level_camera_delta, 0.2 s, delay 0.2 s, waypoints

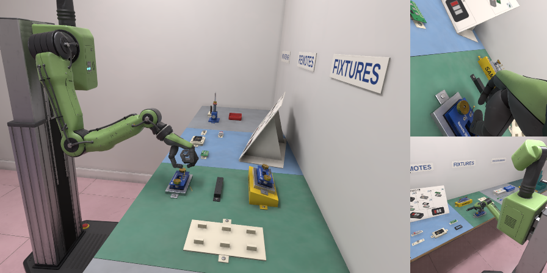R -55 423 893, 13 94 -31, 98 -8 15, 4, tips 18 33 106, 18 61 108, 7 43 74, -10 40 66. Base. Camera 475, 1 31 95, 100 -4 0

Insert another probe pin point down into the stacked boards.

R501500503496495502499t500501501i500500500m500500500r500500500 B500500500
